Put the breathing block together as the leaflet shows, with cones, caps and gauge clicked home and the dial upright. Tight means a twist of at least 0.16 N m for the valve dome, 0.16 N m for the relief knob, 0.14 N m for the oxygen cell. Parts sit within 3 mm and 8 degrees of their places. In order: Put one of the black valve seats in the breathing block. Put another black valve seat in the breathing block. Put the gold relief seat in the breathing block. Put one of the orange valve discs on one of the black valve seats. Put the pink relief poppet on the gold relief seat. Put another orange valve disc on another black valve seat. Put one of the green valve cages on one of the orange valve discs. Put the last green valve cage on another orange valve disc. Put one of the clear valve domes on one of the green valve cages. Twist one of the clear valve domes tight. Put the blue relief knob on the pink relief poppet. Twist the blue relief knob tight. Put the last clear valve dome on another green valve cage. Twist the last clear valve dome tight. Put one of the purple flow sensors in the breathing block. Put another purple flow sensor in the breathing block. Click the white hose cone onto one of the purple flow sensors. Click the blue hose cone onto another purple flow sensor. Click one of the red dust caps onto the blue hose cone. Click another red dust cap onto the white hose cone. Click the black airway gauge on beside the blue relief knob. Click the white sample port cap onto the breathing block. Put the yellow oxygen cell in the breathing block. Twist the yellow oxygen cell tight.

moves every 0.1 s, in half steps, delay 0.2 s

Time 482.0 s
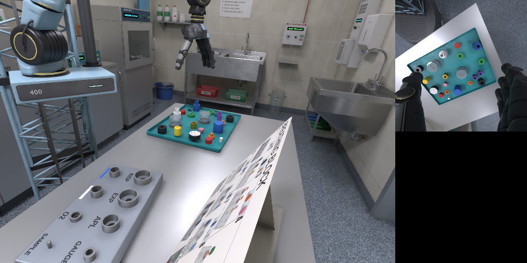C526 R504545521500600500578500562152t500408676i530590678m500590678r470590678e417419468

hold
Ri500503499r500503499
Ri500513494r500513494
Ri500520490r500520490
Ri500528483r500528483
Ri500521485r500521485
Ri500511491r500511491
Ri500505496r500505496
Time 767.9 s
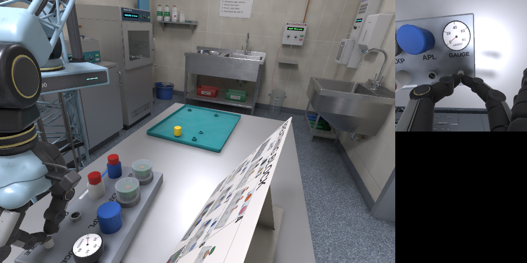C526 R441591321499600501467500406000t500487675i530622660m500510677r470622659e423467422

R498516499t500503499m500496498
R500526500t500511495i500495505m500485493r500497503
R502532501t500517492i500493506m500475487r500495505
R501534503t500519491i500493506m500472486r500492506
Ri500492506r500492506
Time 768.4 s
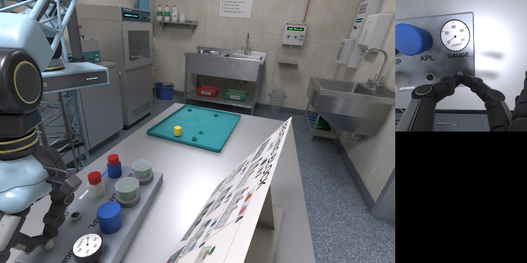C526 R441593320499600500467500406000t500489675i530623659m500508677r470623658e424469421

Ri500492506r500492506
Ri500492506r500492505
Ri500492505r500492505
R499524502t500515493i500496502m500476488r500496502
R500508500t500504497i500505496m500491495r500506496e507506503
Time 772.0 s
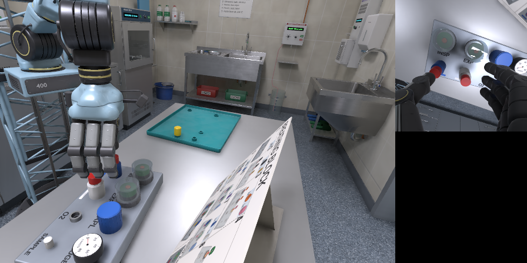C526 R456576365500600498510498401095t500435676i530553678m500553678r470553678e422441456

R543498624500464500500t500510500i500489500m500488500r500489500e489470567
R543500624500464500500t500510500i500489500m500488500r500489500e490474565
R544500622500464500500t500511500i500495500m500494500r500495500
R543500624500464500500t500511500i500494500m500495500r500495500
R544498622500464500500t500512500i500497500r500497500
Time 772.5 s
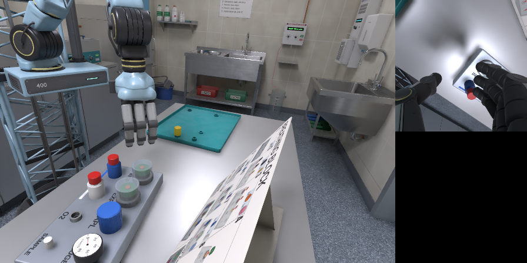C526 R467576397501600497541496409063t500449676i530536678m500535678r470536678e418431473

R543500624500466500500t500512500
R543500624500466500500t500503499i500497499m500498499r500497499
R542500624500464500500t500507498i500495499m500495499r500495499
R543498624501464498500t500503500i500499500m500501500r500499500e491492548
R542506617501466498500t500504500i500499500m500499500r500499500
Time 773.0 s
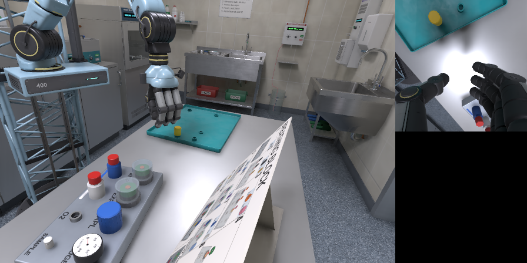C526 R478576430502600496568496427043t500463676i530531678m500530678r470531678e413426487

R538516607500470500500t500509498i500497499m500497499r500497499
R529538581502476501500t500501500i500502500m500502500r500502500
R520564552503484499500
R510570524r500503501
R501554507t500498501
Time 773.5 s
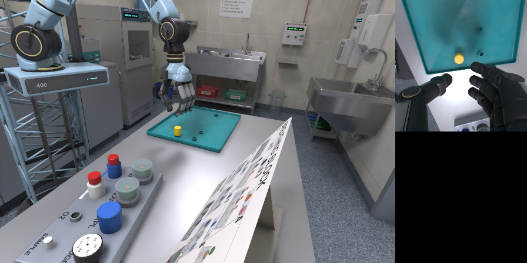C526 R488580458503600497586495449034t500470675i530527677m500527677r470527677e414427498

R497528501
hold
R501500498500500500500
hold
R500500500
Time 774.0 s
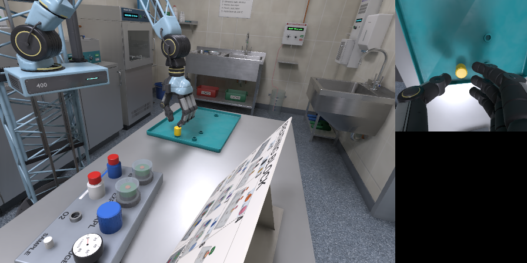C526 R489591462504600498587495451040t500467676i530530678m500531678r470530678e421432497

R498504499
R501510498
R503520499
R503530499
R500532500t500504500i500497500m500497500r500497500
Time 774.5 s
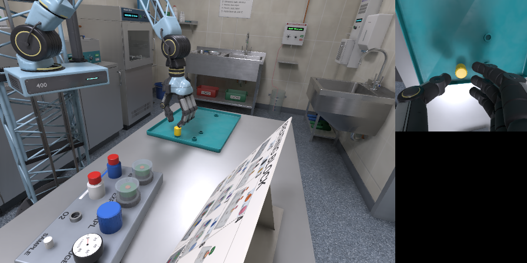C526 R489592461504600498587495451040t500467676i530530678m500531678r470530678e421432496

R500528500t500507500i500494500m500494500r500493500
R497520501t500510500i500491500m500490500r500490500
R497514501t500510500i500490500m500489500r500490500
R495506502t500505499i500498500m500498500r500498500
R495504502t500509496i500498499m500496498r500498498
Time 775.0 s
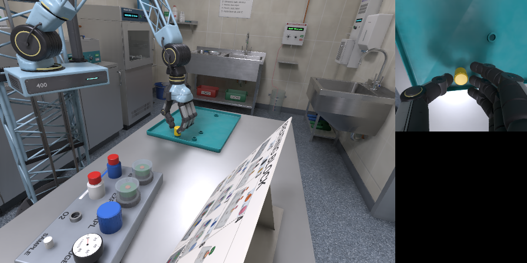C526 R490599461504600498587496451029t500473676i530525678m500525678r470525678e426436495

Rt500514494i500496498m500492497r500496498
Ri500495498m500489497r500495498
Rt500513495i500495498m500486496r500494498
Rt500511496i500496499m500484495r500496499
hold
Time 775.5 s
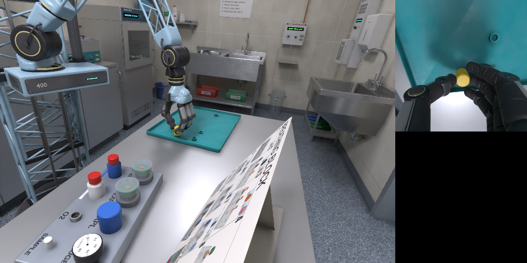C526 R489600462504600498587495451024t500480674i530518676m500527679r470517676e426436495

R498496499m500483495
R498484499r500499500
R499460497
R500432496e461468516
R492412482500492500500e445458507
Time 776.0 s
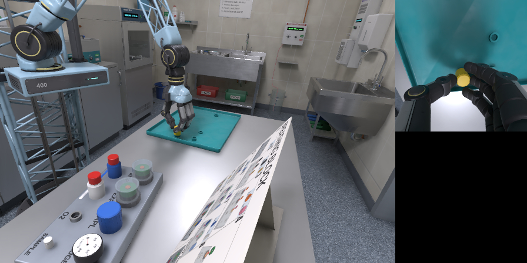C526 R489599462504600498587495451024t500480674i530514675m500527679r470513675e425436495

R483404458500480500500
R472410426500466500500
R463424396500454500500
R457450385499448502500
R457476385499446502500
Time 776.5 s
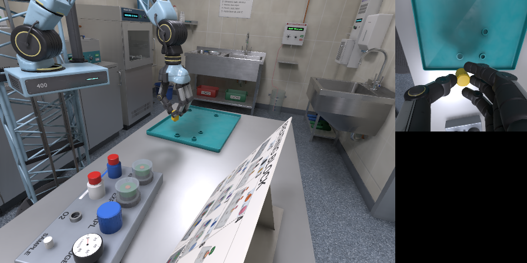C526 R486578453505600498593495463024t500480674i530514675m500527679r470513675e411425492

R460494388500448500500
R461500391500450500500
R459500390500450500500e493508434
R458500387499448502500
R458500383499446502500
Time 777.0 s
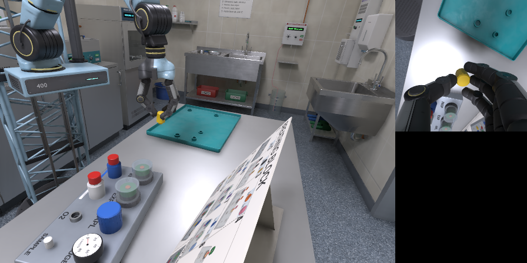C526 R477571427505600500600495505024t500480674i530514675m500527679r470513675e403422473

R455500379500444500500t500510497m500482494
R454500377500442500500
R455500375498442499500
R455500373498442499500
R453500374500442500500
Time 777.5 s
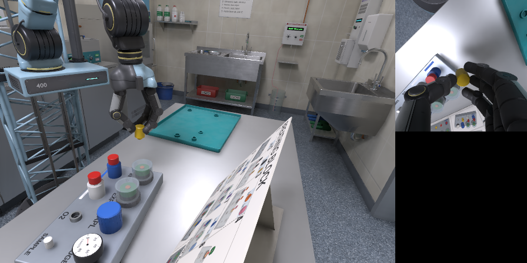C526 R465571394503600504583495555024t500480674i530514675m500527678r470513675e400426453

R453500374500442500500e481534421
R455500375498442499500e480536422
R456502378498442499500e479540422
R457510385498446499500e479544422
R461522395500452500500e482548428
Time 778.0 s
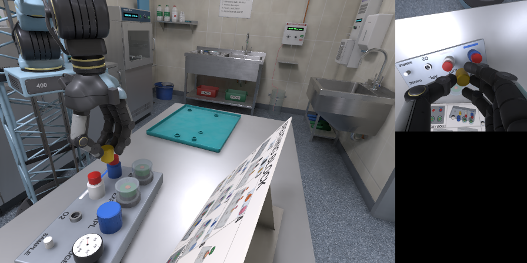C526 R453571361501600505544495590024t500480675i530514675m500527678r470513675e394434432

R472546426498466499500
R485568457498480499500
R494566482498490499500
R500544496
R499520502
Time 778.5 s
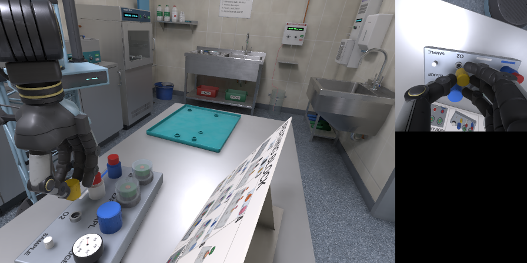C526 R445580338500600506509494599024t500480675i530514675m500527678r470513675e391446414

R501506503i500499500m500481494r500499500
hold
hold
R500504500506500500500
R501510498513500499500
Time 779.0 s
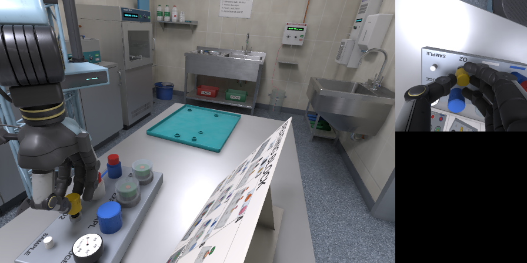C526 R445586337500600506507494600024t500480675i530513675m500527678r470513675e392449412

R500516496511500500500
R499512497
R499504502
hold
hold
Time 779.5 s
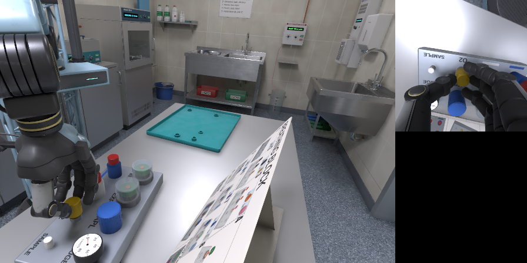C526 R445589337500599512507488599024t500480675i530513675m500527678r470512675e392453408

hold
R500502500
R500504500503504499500
R498504499503530499500
R497502501500560500500
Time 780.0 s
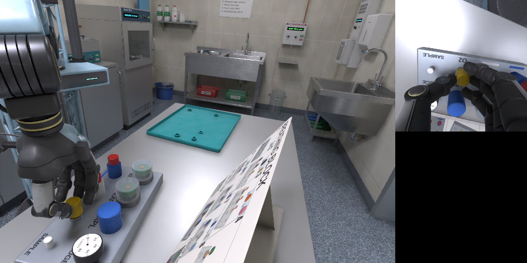C526 R445589337500599511507489599024t500480675i530513675m500527678r470512675e392453408

R497502503499586502500t500510497m500480493e520486524
R497502503500602500500
R498502506500608500500
R498502506500608500500
R498502506500606500500e533486540
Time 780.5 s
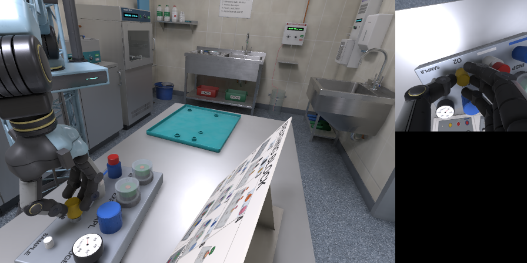C526 R444590337505599511551488585024t500480675i530513675m500527678r470512675e394451412

R500502506500604500500
R502502505500602500500
R502502505500598500500
R502502505500596500500
R503502503500594500500e555506545
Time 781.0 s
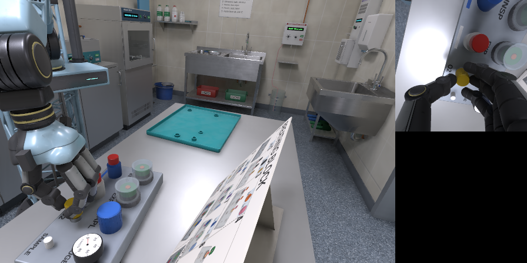C526 R443590339511599501599489498024t500479675i530513675m500526678r470512675e402447421

R503504503500592500500
R506502502499590502500
R506502502500590500500
R506504502500590500500
R506504502500590500500e565534542
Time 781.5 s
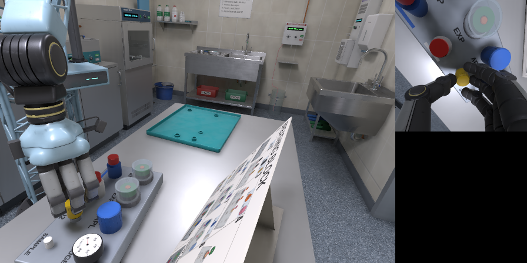C526 R444590339507599492565489425024t500479675i530513675m500526678r470512675e415448433

R506502500499588502500
R506502500499588502500
R505504498499586502500
R505504498499586502500
R505502498499586502500e551554523
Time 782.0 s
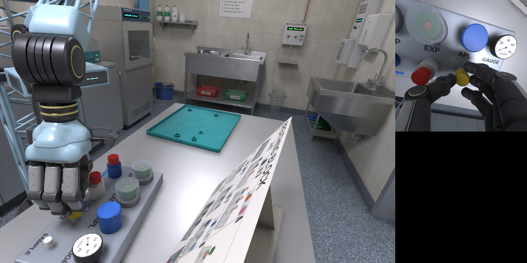C526 R445590340500599489499489401024t500479675i530513675m500526678r470512675e430456443

R503504497500588500500
R503504497500588500500
R503502497500586500500e534554506
R502502494499586502500
R502502496499590502500
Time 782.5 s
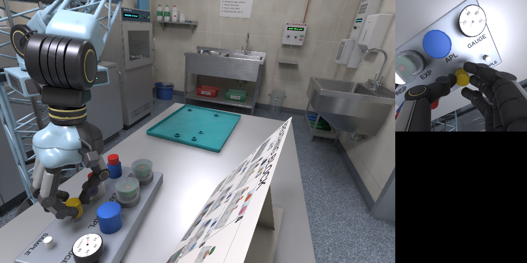C526 R445590339491599493423488437024t500479675i530513675m500526678r470512675e441469447

R502502496500590500500t500508498m500484495
R500504496500584500500t500503499m500494498e516542487
R500504496500572500500t500499500m500501500
R501504498502544501500i500501500r500501500
Rt500499500i500502500r500502500
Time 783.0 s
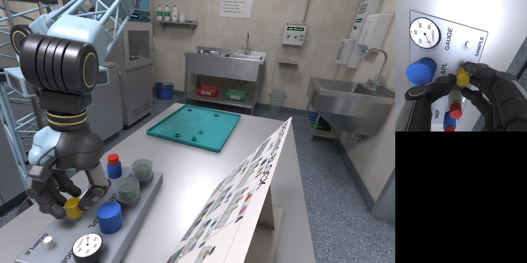C526 R446590338488599501401488510024t500479675i530513675m500527678r470512675e447481446

R498500499500502500500t500498500m500500499
Rt500496500i500504500m500502500r500504500
Rt500492500i500510501m500506499r500511501
R500500500i500512502m500505500r500512502
Rt500494500i500510502m500502500r500511502
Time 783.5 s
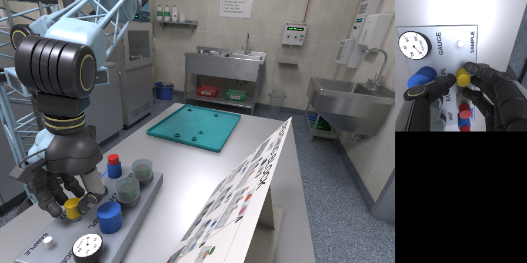C526 R446590338488599503405487529030t500477675i530515675m500530678r470514675e448483445

R499498502500498500500i500506502m500499500
R499492502500490500500m500498500r500504501
R499484502500480500500i500502501m500497500
R499480502501456498500m500497500
R499484502501430498500m500497500e486462512
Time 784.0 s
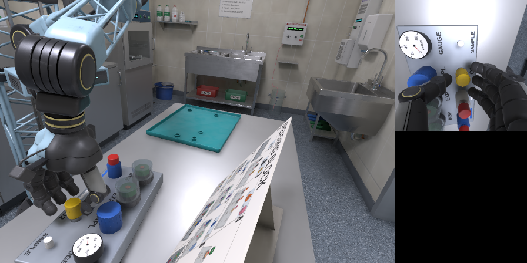C526 R446590338488599503405487528041t500469675i530527678m500533678r470527677e448482446

R498490504500416496500e483458510
R498496506502414496500
R498498504501412498500
R497498501501412498500
R497500503502412496500
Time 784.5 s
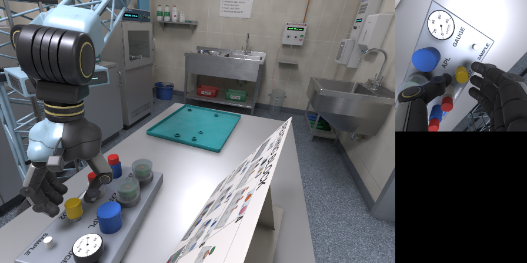C526 R445586339490599498404490475037t500469675i530528678m500529678r470529678e444473447

R497500503503412497500e463456485
R496498500503410499500
R497498501503410499500
R496498500503408499500
R496498500503408499500e457470473
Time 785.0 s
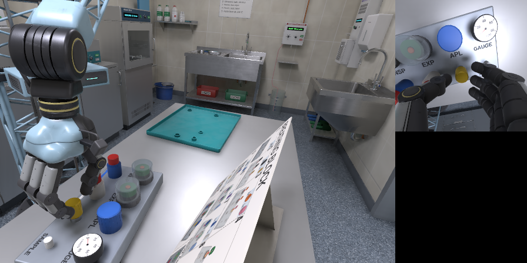C526 R445586339496600494458493410037t500469675i530529678m500529678r470529678e434461444

R498500499502408501500
R498500499500408500500
R494500498500406500500
R494498498501406498500
R498500499502404501500e457484467
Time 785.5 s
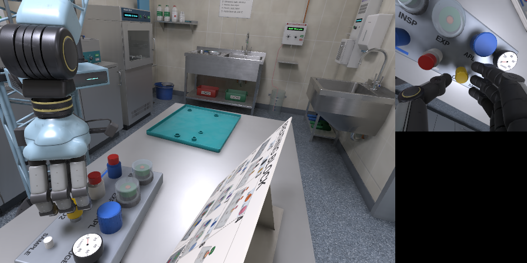C526 R445586339501600495538495408037t500469675i530529678m500529678r470529678e423453437

R499498497500404500500
R499500497500404500500
R498498495501402498500e458492465
R498498495501400498500
R499500497500402500500
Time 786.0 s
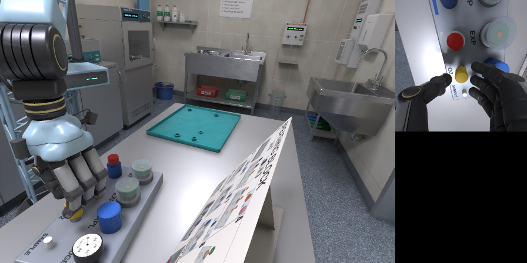C526 R444586339504600498595496469037t500469675i530529678m500529678r470529678e411448428

R499500497500400500500
R502500496500398500500
R502502496500400500500e471508471
R503510499500408500500
R503514499500424500500t500502500i500497500m500497500r500498500
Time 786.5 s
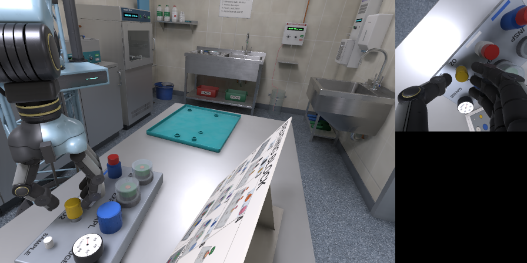C526 R444586338504600503583495556037t500469675i530529678m500529678r470529678e401447420

R501516498500448500500t500505500i500493500m500494500r500494500
R500516500500472500500t500508500i500490500m500491500r500491500
R502510501500488500500t500510501i500495500m500500499r500495501
Rt500504501i500495500m500501500r500496501
R498502499t500499500i500499500m500498500r500499500
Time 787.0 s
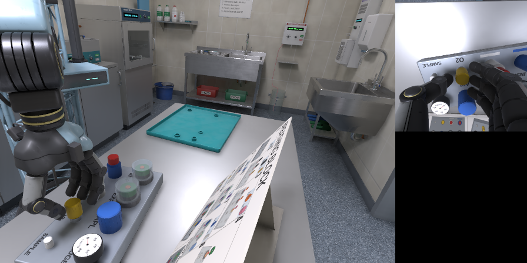C526 R444589338501600505538495592030t500473675i530523678m500526679r470524678e397450414

Rt500503498i500497499m500492499r500497499
R499500502500512500500t500510496i500494498m500490498r500495498
R498500499500538500500t500516494i500492497m500488497r500492497
R497500501500564500500
R498500504500586500500t500515494i500495498m500486496r500495498e530496526
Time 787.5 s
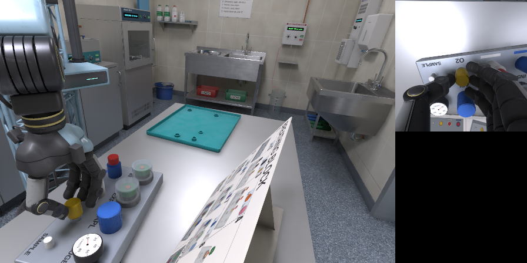C526 R444590338501600505539495592026t500477675i530517677m500526679r470519678e397450414

R498500504500598500500
R500498504500602500500m500485496r500498500
R500498504500602500500
R500500504500600500500e544502536
R503498503499600502500
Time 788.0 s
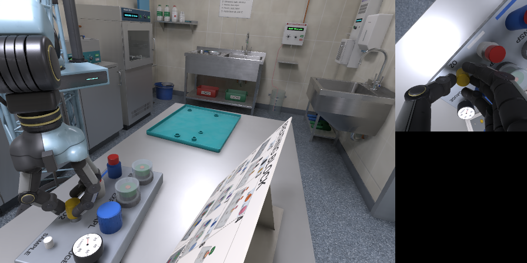C526 R444590338505600503591495541024t500479675i530510675m500527679r470511675e403449420

R503498503499598502500
R503500503499596502500
R504500502500596500500
R506500502500596500500e550518536
R506498502500596500500
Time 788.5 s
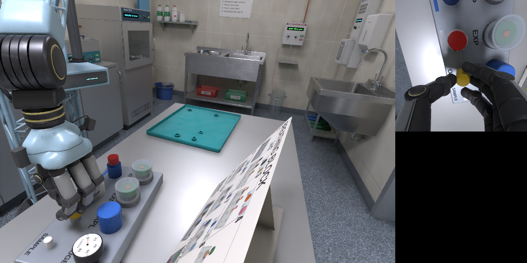C526 R443590339504600498589495455024t500479675i530510675m500527679r470511675e414450428

R506500500499594502500
R504500500499592502500
R504498500500590500500e549532529
R505500498500592500500
R505500498500592500500
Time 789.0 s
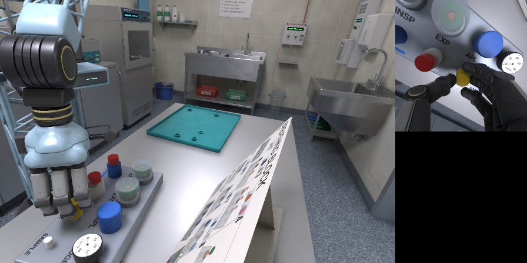C526 R444590339501600495532495405024t500479675i530510675m500527679r470511675e425455437

R503498497502592501500
R503500497502590501500
R504500495500590500500e539544516
R502498496500592500500
R502500496500592500500t500514495i500499500m500484495
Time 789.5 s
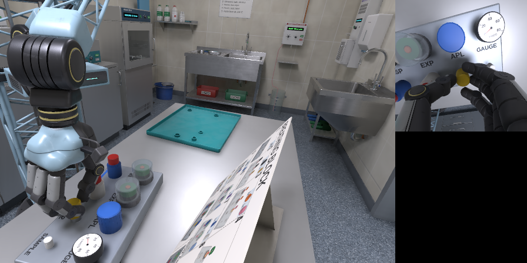C526 R445590339497600496452495412024t500479675i530510675m500527679r470511675e436464443

R500500496500592500500
R500500496500592500500e524542504
R500500496502588501500t500509497m500489497
R500500496500580500500t500502499m500497499
R497500497500564500500t500499500i500501500m500499500
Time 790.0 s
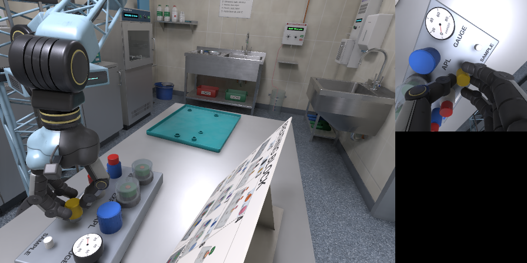C526 R445590339494600499402494484024t500480675i530509675m500527679r470511675e444475446

R498500499500536500500t500499500i500502500m500501500r500501500e509516499
Rt500499500r500502500
Ri500502500m500501500
Rt500496499i500504500m500503499r500504500
Rt500491500i500513502m500506500r500512502
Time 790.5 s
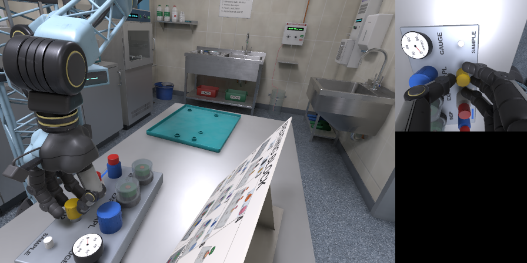C526 R445590338494600502404494529028t500478675i530510675m500529679r470511675e447480445

Rt500490500i500515502m500504499r500514502
Rt500494501i500513503m500501500r500512502
Rm500498499r500507501
R500496500500498500500i500504501m500497500
R500488500500490500500
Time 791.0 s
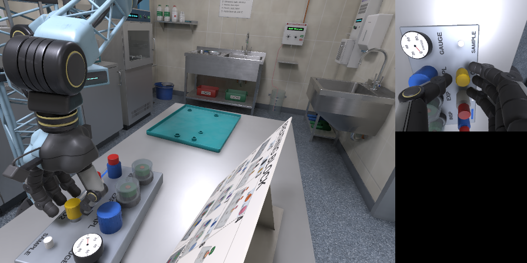C526 R445590338494600502404494529041t500469675i530523676m500533678r470523677e446480445

R499482502500476500500m500497500
R499482502500450500500r500501500
R499486502500426500500e483466504
R499492502500414500500e480464500
R498498504500410500500e478464500
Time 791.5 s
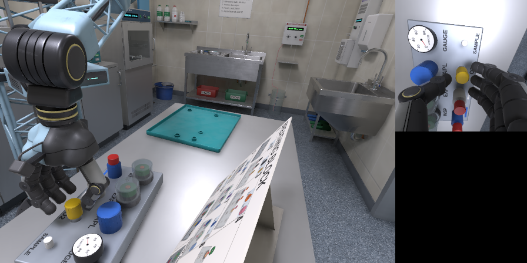C526 R445587338494600501401494510038t500468676i530528678m500530678r470528678e445476446

R498498504500408500500
R498498504500408500500
R498498504500410500500e470462490
R497500501500410500500
R497500501500408500500
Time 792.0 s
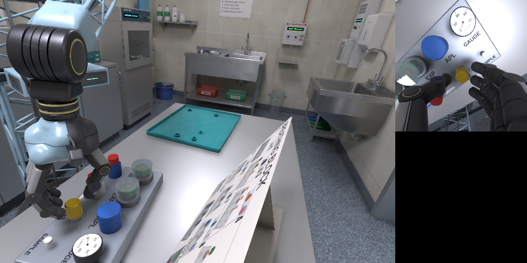C526 R445586339495600497424494435038t500468676i530529678m500529678r470529678e439466445

R496498500500408500500e463464480
R496498500500410500500
R497500501500410500500
R496500500501408498500
R494498498501406498500e456474471
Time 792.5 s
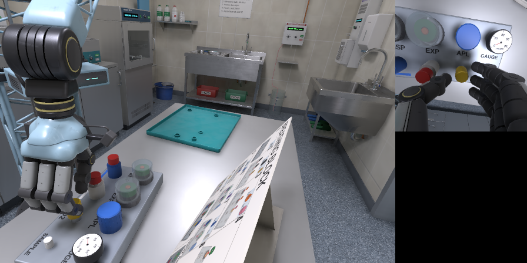C526 R445586339499600495496495400038t500468676i530529678m500529678r470529678e429457441

R496498498500404500500
R500500500500404500500
R496500498500406500500
R496500494500404500500
R500500496500402500500
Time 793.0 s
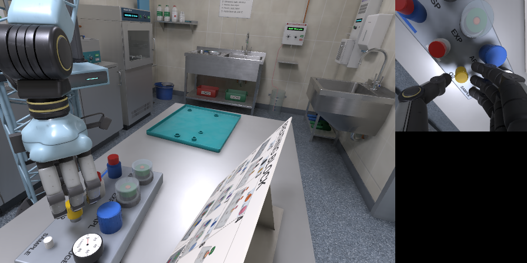C526 R444586339503600497572495431038t500468676i530529678m500529678r470529678e418450433

R500500496500402500500e462494467
R499498497500402500500
R501498498502402501500
R502500496502400501500
R500500496501398498500e467504469
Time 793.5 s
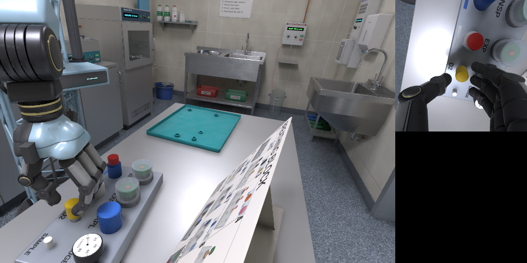C526 R444586338505600500600495502038t500468676i530529678m500529678r470529678e407447425

R501506498501402498500
R503510499500412500500t500501500m500499500
R503516499500434500500t500504500i500496500m500495500r500497500
R501518498500458500500t500508500i500493500m500492500r500493500
R500514500500478500500t500510500i500490500m500494500r500490500
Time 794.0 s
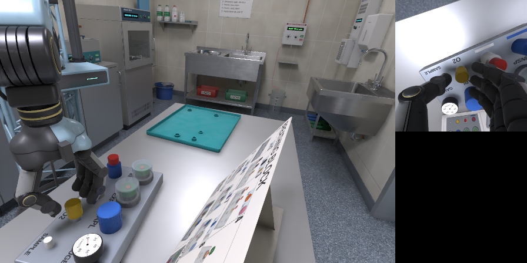C526 R444587338502600505555495583037t500468676i530529678m500529678r470529678e399449417

Rt500501499i500501500m500499499r500501500
Rt500504498i500501499m500496498r500501499
Rt500509495i500499498m500492497r500499498
Rt500513495i500494498m500490497r500495498
R500500500500502500500t500511496
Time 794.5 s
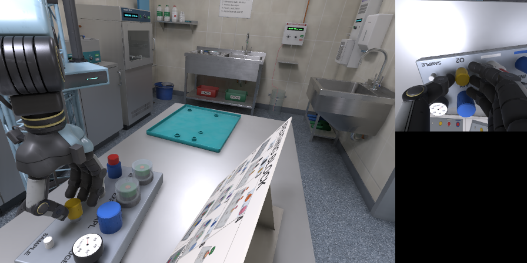C526 R445590338501600505536495593028t500475675i530523678m500527678r470524677e398450414

R499500502500520500500t500512496i500495499m500487497r500495499
R498500504500548500500
R497500503500576500500i500497500m500486497r500497500
R498500504500594500500t500512496i500498500r500498500e532496528
R498500506500600500500i500498500m500485496r500498500
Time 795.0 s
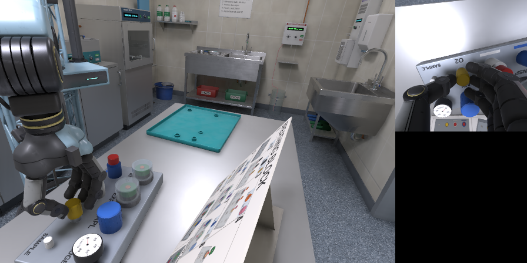C526 R444590337502600505551494586024t500479674i530517676m500527678r470518675e398450415

R500500506499602502500t500512496
R500500504499600502500
R502500505499600502500e545504538
R502500505500600500500
R502500505500598500500
